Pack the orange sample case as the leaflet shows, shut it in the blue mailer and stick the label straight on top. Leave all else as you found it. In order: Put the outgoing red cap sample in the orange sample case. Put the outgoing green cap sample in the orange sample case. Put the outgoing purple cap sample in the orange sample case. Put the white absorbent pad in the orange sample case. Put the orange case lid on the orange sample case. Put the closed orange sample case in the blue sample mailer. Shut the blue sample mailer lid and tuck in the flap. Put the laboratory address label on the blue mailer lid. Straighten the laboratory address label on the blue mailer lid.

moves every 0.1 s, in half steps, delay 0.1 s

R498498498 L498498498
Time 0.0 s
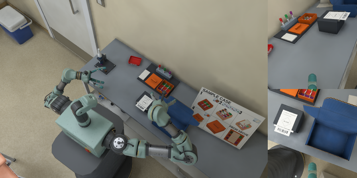C561 R544803390523576560569531435142t500418647i571541647m429541647e572795313 L447840456598517492497471404142t500582647i571459647m429459647e349876426

R498494498 L498494498
R498484498e500488502 L498484498e502486502
R498468500e500472502 L498468500e502470502
R498450500e502454502 L498450500e502452502
R498434500e501440504 L498434500e501440506
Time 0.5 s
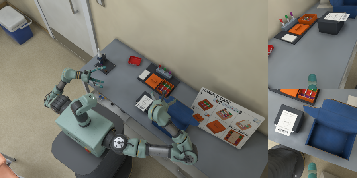C561 R544799390523577560569531435142t500418647i571541647m429541647e572792313 L447837456598517492497471404142t500582647i571459647m429459647e349873427

R497426497e501434504 L498428498e502434509
R497428497e501434504 L498428498e501434506
R498430498e499434504 L498430498e501434504
R498432500e500436502 L498432500e502436502
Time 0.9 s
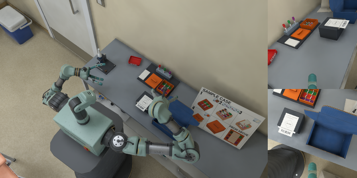C561 R544789389523577560569531435142t500418647i571541647m429541647e572782313 L447826456598517492497471404142t500582647i571459647m429459647e349864428

R498434498e500436500 L498434500e502436502
R498436498e500438500 L498436498e502438500
R498436498e500438500 L498436498e502438500
R498436498e500438502 L498436498e502438500
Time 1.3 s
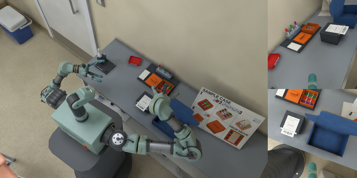C561 R544780390523577560569531435142t500418647i571541647m429541647e572773313 L447817456598517492497471404142t500582647i571459647m429459647e349854428

R498436500e500440502 L498438498e502438500
R498438500e500440502 L498438500e502440500
R498442500e500444500 L498442500e500442498
R497450497e500448498 L498450500e500444492
